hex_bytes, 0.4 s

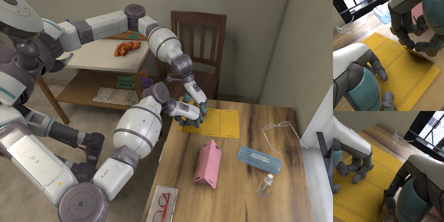R 37 761 637, 7 99 8, 98 -6 -18, 0, tips 24 45 131, 28 66 133, 9 55 83. L 56 797 739, -18 97 -16, -80 -4 60, 15, tips 24 -34 133, 26 -83 135, 9 -54 93. Base. Camera 1548, -7 71 70, 100 10 0

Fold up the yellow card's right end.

8217FD823808823804FFF80C81D7F88117DC7F98018117C2800800800800800800D48800800800800800800800800800800800800
